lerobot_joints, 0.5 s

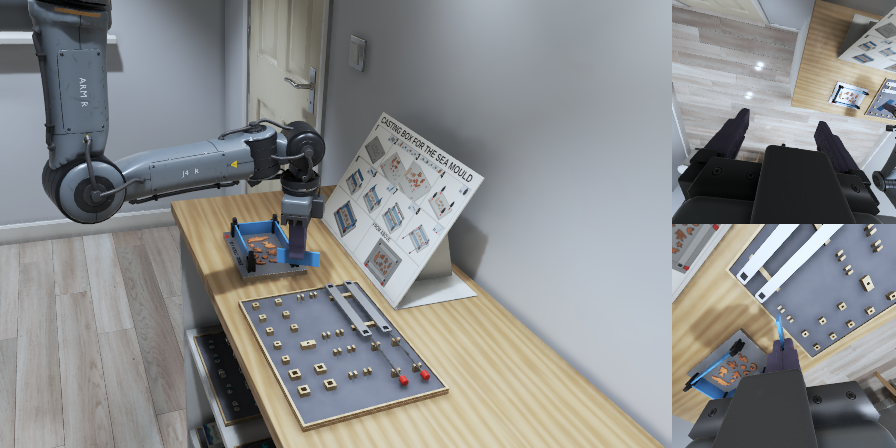R joints -9 5 -12 107 18 -97 25, 375 -214 106, 1 -1 -100, -51 -86 0, 3. L joints 153 49 -142 106 -83 35 131, 440 374 555, 0 0 -100, 0 -100 0, 94. Torso joints 726. Base. Camera -6 -1152 665, 39 81 -44, 91 -40 8
{"right_j1.pos": -8.8, "right_j2.pos": 5.0, "right_j3.pos": -12.3, "right_j4.pos": 106.8, "right_j5.pos": 18.4, "right_j6.pos": -97.1, "right_j7.pos": 25.3, "right_grip.pos": 3, "left_j1.pos": 153.2, "left_j2.pos": 49.1, "left_j3.pos": -142.0, "left_j4.pos": 106.1, "left_j5.pos": -82.7, "left_j6.pos": 35.3, "left_j7.pos": 131.1, "left_grip.pos": 100, "t1.pos": 725.8, "forward.pos": 0.0, "left.pos": 0.0, "turn_left.pos": 0.0}

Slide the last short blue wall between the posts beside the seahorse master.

{"right_j1.pos": -6.6, "right_j2.pos": 5.0, "right_j3.pos": -25.2, "right_j4.pos": 105.2, "right_j5.pos": 10.7, "right_j6.pos": -96.9, "right_j7.pos": 20.3, "right_grip.pos": 0, "left_j1.pos": 153.2, "left_j2.pos": 49.1, "left_j3.pos": -142.0, "left_j4.pos": 106.2, "left_j5.pos": -82.7, "left_j6.pos": 35.3, "left_j7.pos": 131.2, "left_grip.pos": 100, "t1.pos": 725.8, "forward.pos": 0.0, "left.pos": 0.0, "turn_left.pos": 0.0}
